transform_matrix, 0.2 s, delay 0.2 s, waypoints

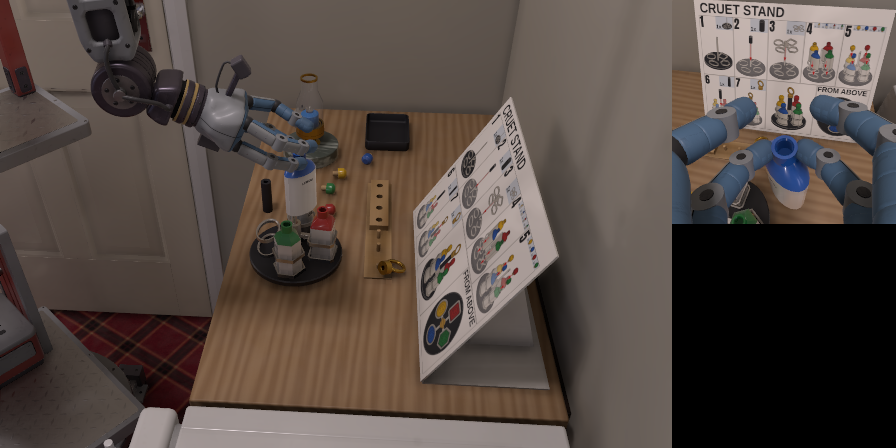R 589 361 311, 58 68 -45, 77 -64 1, 36, tips 18 -26 146, 18 26 147, -18 15 149, -18 -15 149. Base. Camera 1194 -200 827, -54 56 -62, 72 69 0
matrix: 0.283 0.767 0.576 0.589 0.353 -0.642 0.680 0.361 0.892 0.011 -0.453 0.311; gripper: 0.036; thumb: 0.018 -0.026 0.146; index: 0.018 0.026 0.147; middle: -0.018 0.015 0.149; ring: -0.018 -0.015 0.149
base: 0.000 0.000 0.000

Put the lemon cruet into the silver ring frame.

matrix: 0.123 0.958 0.260 0.493 0.432 -0.287 0.855 0.379 0.893 0.007 -0.449 0.263; gripper: 0.035; thumb: 0.018 -0.026 0.147; middle: -0.018 0.001 0.145; ring: -0.018 -0.001 0.145
base: 0.000 0.001 0.000
